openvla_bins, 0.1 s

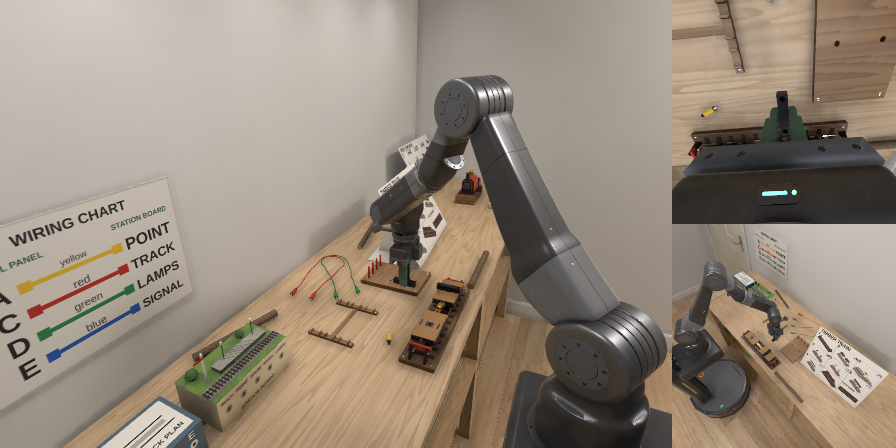R 194 158 1084, 6 92 38, 50 -36 79, 13. Base. Camera 651, -6 -92 -38

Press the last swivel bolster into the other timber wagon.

131 132 111 128 128 128 0 128 128 128
